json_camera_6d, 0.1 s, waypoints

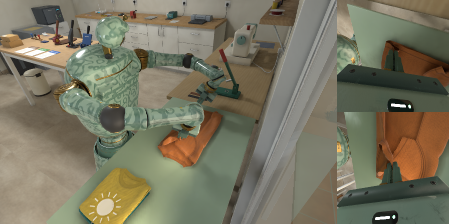R 59 112 901, -17 50 85, 94 33 0, 4. L 176 -45 1143, -42 67 61, 78 61 -14, 2. Base. Camera 1492, -4 -80 -59
{"right": {"position": [0.059, 0.112, 0.901], "rotation": [0.281, -0.798, 0.533, 0.944, 0.331, -0.003], "gripper": 0.004}, "left": {"position": [0.176, -0.045, 1.143], "rotation": [0.473, -0.418, 0.775, 0.777, 0.613, -0.143], "gripper": 0.002}, "base": [0.000, 0.000, 0.000]}

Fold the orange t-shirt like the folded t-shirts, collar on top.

{"right": {"position": [0.085, 0.143, 0.907], "rotation": [0.190, -0.842, 0.504, 0.958, 0.272, 0.093], "gripper": 0.006}, "left": {"position": [0.188, -0.028, 1.147], "rotation": [0.471, -0.396, 0.788, 0.742, 0.661, -0.111], "gripper": 0.000}, "base": [0.000, 0.000, 0.000]}
